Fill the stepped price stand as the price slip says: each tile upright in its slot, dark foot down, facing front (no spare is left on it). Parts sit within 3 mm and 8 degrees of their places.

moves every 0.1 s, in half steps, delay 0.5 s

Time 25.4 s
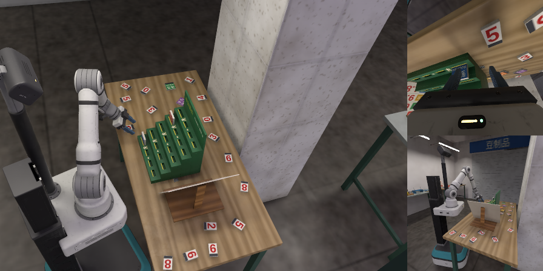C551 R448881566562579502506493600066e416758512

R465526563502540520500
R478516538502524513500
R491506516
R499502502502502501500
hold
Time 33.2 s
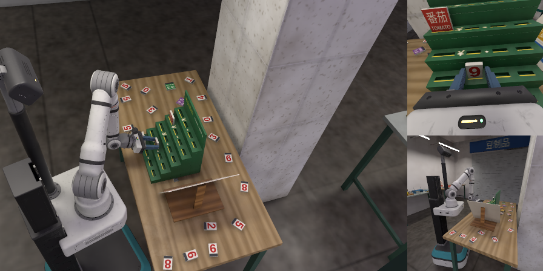C551 R483876534586540531535498406052e432759512

R468454491513522498500
R491434488525536501500
R521416480540552507500
R545408466550560510500
R559408455552560510500
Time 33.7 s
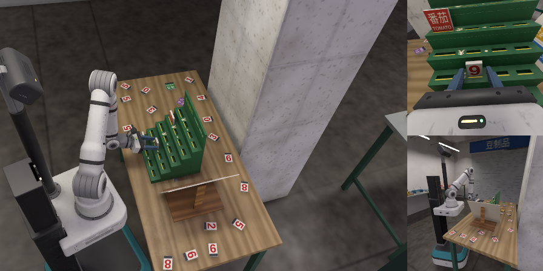C551 R479874533586539531534499406052e426756510

R565410452552560510500
R566412451554560511500
R556424459549552508500
R541442469536540505500
R526464480521524503500
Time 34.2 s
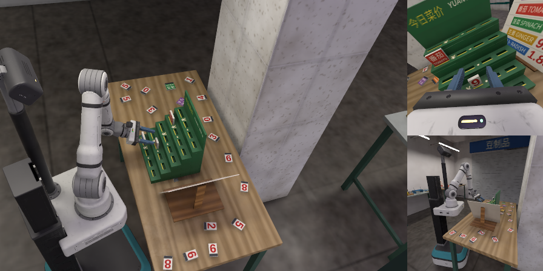C551 R483853527592539505492531405052e427740490

R511484493509510501500
hold
R499500502
hold
B503500504
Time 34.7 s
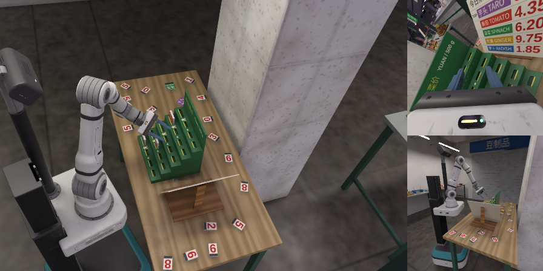C551 R497834516586548483453562437052e432732471

B510500516
B519501536
R501502503 B528501555
B536502571
R501502503 B540503583
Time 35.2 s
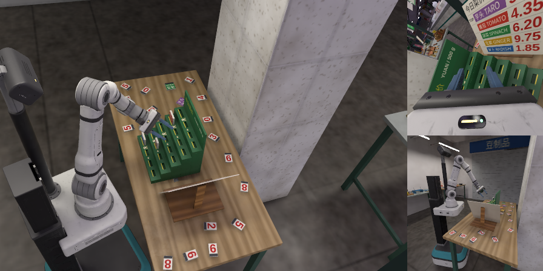C551 R498832515585549481450564442052e432731469

R500500503 B541504590
R497498500 B538505589
B532506575
B522507554
R502498496 B511509526
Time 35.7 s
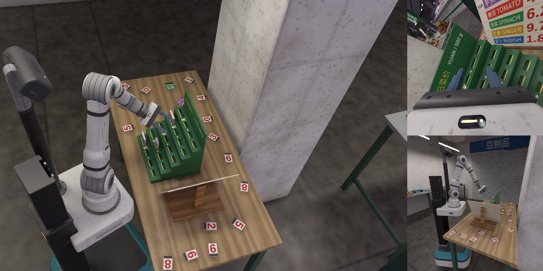C551 R498832533587549491457564436052e438731482

B500512507
R502500496 B494512514
R497498497 B490512532
B487511555
B485511580
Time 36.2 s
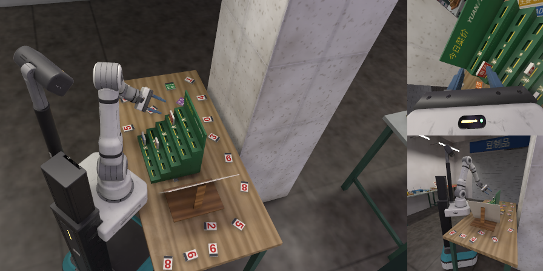C551 R487832559586549511473564428052e440731493

R497500500 B483510600
R497500500 B481510614
R497500499 B482509624
B484510628
R497500504500498500500 B486509622
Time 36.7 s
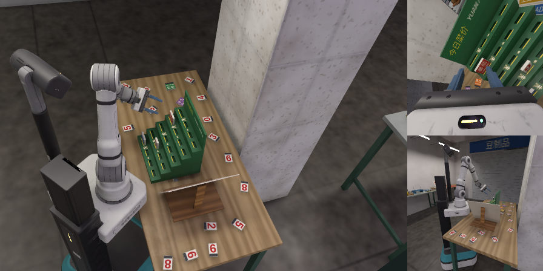C551 R480832557586549515476564427052e435731488

B487507611
B492509594
R498504505 B495509573
R503504503500502500500 B496505545
R511498495 B495506528
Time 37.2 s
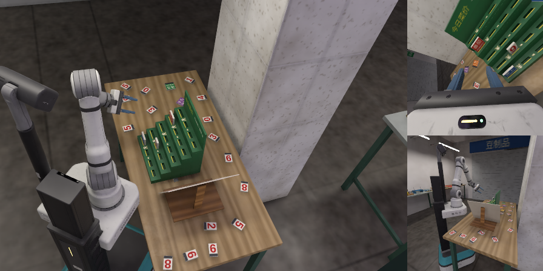C551 R446833555580549535494564423052e419731477

B488506514
R500500500 B476506511
R505494493 B464505512
B455504516
B451503517
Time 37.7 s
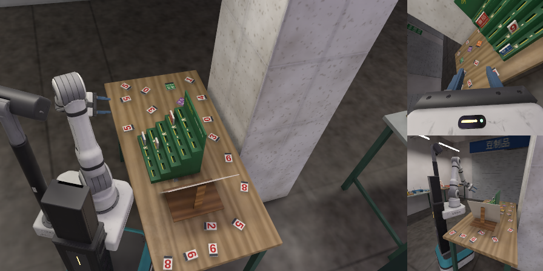C551 R422832552571549550509565424052e411731473

B449502517
B450502518
B455501518
B463501518
B473501518
